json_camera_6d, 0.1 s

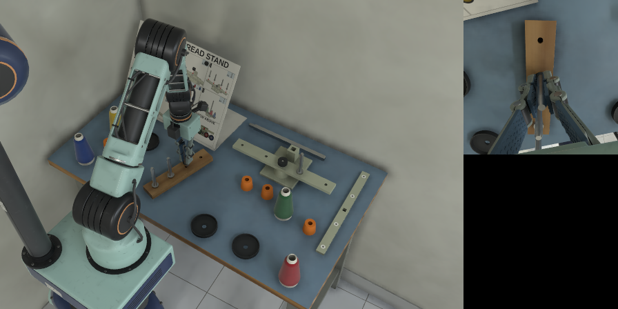R -144 6 1658, 1 66 75, 84 40 -37, 10. Base. Camera 2083, -1 -66 -75
{"arm": {"position": [-0.144, 0.006, 1.658], "rotation": [0.547, -0.633, 0.548, 0.837, 0.405, -0.367], "gripper": 0.010}, "base": [0.000, 0.000, 0.000]}

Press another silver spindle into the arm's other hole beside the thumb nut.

{"arm": {"position": [-0.128, -0.005, 1.648], "rotation": [0.546, -0.632, 0.550, 0.838, 0.405, -0.366], "gripper": 0.000}, "base": [0.000, 0.000, 0.000]}
